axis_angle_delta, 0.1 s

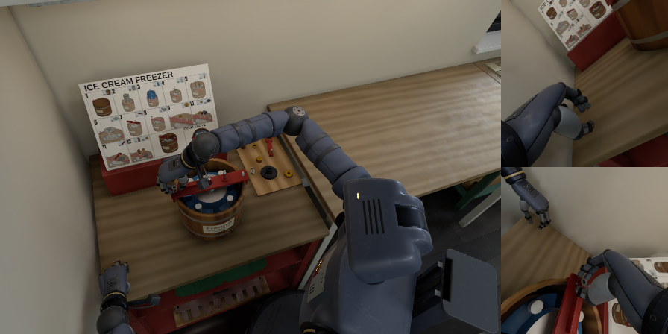R 611 -92 221, 8 -11 -99, 82 57 0, 17, tips 15 30 124, 24 62 125, 6 62 125, -10 42 56, -22 42 51. L 647 169 42, 24 -24 -94, -66 67 -34, 24, tips 15 -27 124, 24 -66 126, 7 -66 125, -10 -40 66, -21 -40 59. Base. Camera 203 355 1063, 22 -59 -78, -91 -42 6

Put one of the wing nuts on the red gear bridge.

right position: 0.0 0.0 0.0; gripper: 2.7; thumb: 0.0 -0.5 0.0; index: -0.1 0.6 0.0; middle: 0.0 0.7 0.0; ring: 0.0 -0.2 0.6; little: 0.1 -0.2 0.5
left position: 0.0 0.0 0.0; gripper: 2.4; thumb: 0.0 0.0 0.0; index: 0.0 -0.1 0.0; middle: -0.1 -0.1 0.1; ring: 0.0 0.0 0.0; little: 0.0 0.0 0.0
base: 0.0 0.0 0.0
